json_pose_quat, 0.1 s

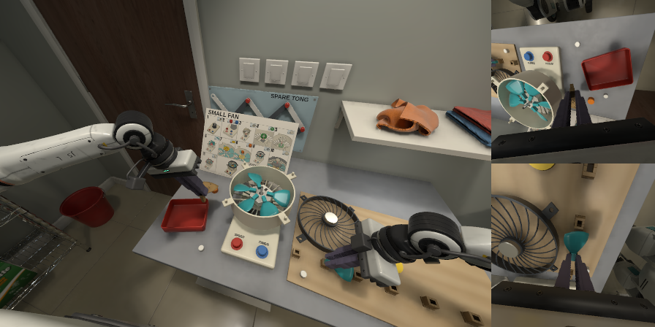R 355 -201 53, 6 34 -94, -99 17 0, 11. L 443 210 174, 20 -28 -94, 0 96 -28, 11. Base. Head 10 42. Camera 152 15 586, 73 13 -67, 18 -98 0
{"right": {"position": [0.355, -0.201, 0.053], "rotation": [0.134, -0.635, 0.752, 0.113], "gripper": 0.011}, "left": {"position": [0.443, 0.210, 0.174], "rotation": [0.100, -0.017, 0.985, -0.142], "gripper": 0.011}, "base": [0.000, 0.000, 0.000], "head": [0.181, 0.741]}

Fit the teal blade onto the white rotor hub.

{"right": {"position": [0.355, -0.201, 0.051], "rotation": [0.135, -0.635, 0.752, 0.113], "gripper": 0.000}, "left": {"position": [0.429, 0.246, 0.138], "rotation": [0.090, -0.088, 0.978, -0.167], "gripper": 0.000}, "head": [0.183, 0.739]}
